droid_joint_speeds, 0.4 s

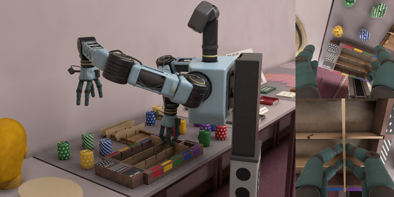R joints 89 25 -111 138 -109 79 47, 239 -51 879, 4 -1 -100, -36 -93 -1, 0, tips 19 -8 131, 19 6 131, -19 7 130, -19 -8 130. L joints 115 33 -100 81 -70 97 -42, 521 156 1116, 0 0 -100, 0 -100 0, 112, tips 19 66 131, 19 -66 131, -19 -66 131, -19 66 131. Torso joints 704. Base. Camera -239 1597 1536, 32 -91 -25, -94 -33 -2

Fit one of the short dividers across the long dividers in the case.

[-0.08, 0.06, -0.08, -0.07, -0.08, -0.11, -0.10, 1.00, 0.000, 0.000, 0.000, 0.000, -0.004, -0.002, 0.000, 0.002, 0.002, 0.000, -0.002, 0.003, 0.00, 0.00, 0.00, 0.00, 0.00, 0.00, 0.00, 0.00, 0.000, 0.000, 0.000, 0.000, 0.000, 0.000, 0.000, 0.000, 0.000, 0.000, 0.000, 0.000, 0.000, 0.000, 0.000, 0.000]
